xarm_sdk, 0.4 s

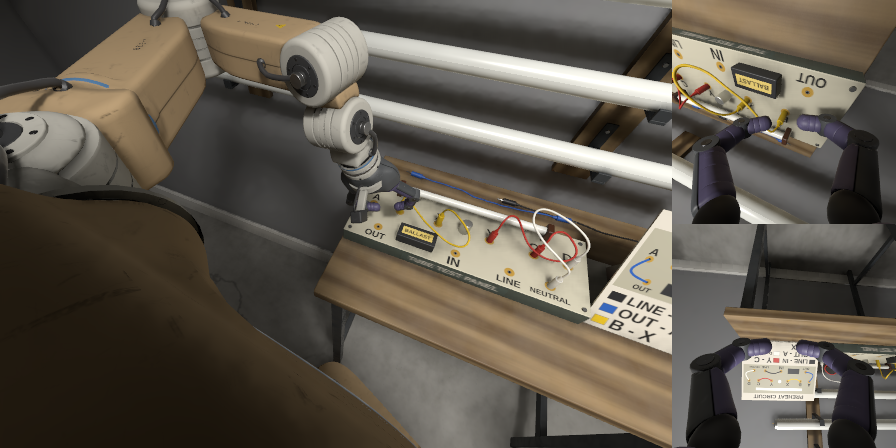R 343 -350 851, 58 27 -77, -42 91 0, 25, tips 0 -21 130, 0 21 131. L 397 241 861, 41 -17 -90, -47 81 -36, 26, tips 0 22 130, 0 -21 131. Base. Head 46 53. Camera 78 53 1287, 42 44 -80, 72 -69 0
right.set_servo_cartesian([342.6, -349.6, 850.6, 179.8, 40.1, -155.3])
right.set_gripper_position(168)
right.move_thumb(0.0, -21.0, 129.8)
right.move_index(0.0, 20.5, 130.8)
left.set_servo_cartesian([397.0, 241.2, 860.6, -157.9, 14.5, -144.1])
left.set_gripper_position(175)
left.move_thumb(0.0, 21.8, 129.7)
left.move_index(0.0, -20.8, 130.5)
base.move(0.0, 0.0, 0.0)
head.move(46.2, 52.9)

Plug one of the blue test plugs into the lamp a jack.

right.set_servo_cartesian([342.6, -349.4, 850.4, 179.8, 40.0, -155.3])
right.set_gripper_position(169)
right.move_index(0.0, 20.8, 130.7)
left.set_servo_cartesian([427.0, 165.6, 874.1, -141.4, -12.8, -120.3])
left.set_gripper_position(174)
left.move_index(0.0, -20.9, 130.4)
base.move(-0.1, 0.0, 0.0)
